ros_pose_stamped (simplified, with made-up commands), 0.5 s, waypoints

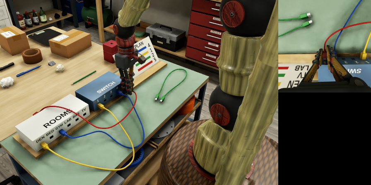R 503 -159 48, -5 0 -100, -1 100 0, 13. Base. Camera -49 496 670, 48 -64 -60, -79 -61 0
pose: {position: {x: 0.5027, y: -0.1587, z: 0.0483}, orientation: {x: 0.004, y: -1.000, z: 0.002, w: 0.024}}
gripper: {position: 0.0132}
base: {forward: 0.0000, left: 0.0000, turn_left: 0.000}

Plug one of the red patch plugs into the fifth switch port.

pose: {position: {x: 0.5068, y: -0.1591, z: 0.0515}, orientation: {x: 0.015, y: -0.998, z: 0.000, w: 0.066}}
gripper: {position: 0.0000}
